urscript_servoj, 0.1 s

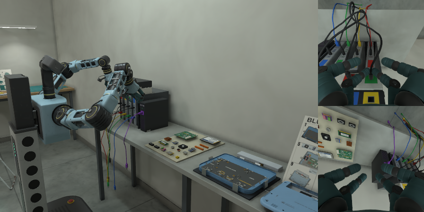R joints 139 80 -96 110 107 -96 -75, 431 -336 1017, 49 18 -85, -34 94 0, 36, tips 19 -26 111, 19 26 111, -19 18 131, -19 -18 131. L joints 139 22 -111 79 121 -88 -39, 512 91 1011, 29 0 -96, 0 100 0, 37, tips 19 27 111, 19 -26 111, -19 -9 129, -19 9 129. Torso joints 473. Base. Camera -317 -1495 1324, 60 77 -24, 79 -62 -1
servoj([2.4329, 1.4009, -1.6789, 1.9225, 1.8603, -1.6672, -1.3162]) # right
rq_move(172) # right
set_thumb([0.019, -0.026, 0.111]) # right
set_index([0.019, 0.026, 0.111]) # right
set_middle([-0.019, 0.018, 0.131]) # right
set_ring([-0.019, -0.018, 0.131]) # right
servoj([2.4288, 0.3817, -1.9437, 1.3832, 2.1038, -1.5418, -0.6746]) # left
rq_move(171) # left
set_thumb([0.019, 0.027, 0.111]) # left
set_index([0.019, -0.026, 0.111]) # left
set_middle([-0.019, -0.009, 0.129]) # left
set_ring([-0.019, 0.009, 0.129]) # left
set_torso([0.473])
set_base([0.000, 0.000, 0.0000])

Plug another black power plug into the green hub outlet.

servoj([2.4300, 1.3968, -1.6811, 1.9174, 1.8592, -1.6645, -1.3182]) # right
set_index([0.019, 0.027, 0.111]) # right
set_middle([-0.019, 0.019, 0.131]) # right
set_ring([-0.019, -0.019, 0.130]) # right
servoj([2.4208, 0.3561, -1.9714, 1.3335, 2.1134, -1.5279, -0.7077]) # left
rq_move(170) # left
set_index([0.019, -0.027, 0.111]) # left
set_middle([-0.019, 0.010, 0.119]) # left
set_ring([-0.019, -0.010, 0.118]) # left
set_base([0.000, 0.000, 0.0001])
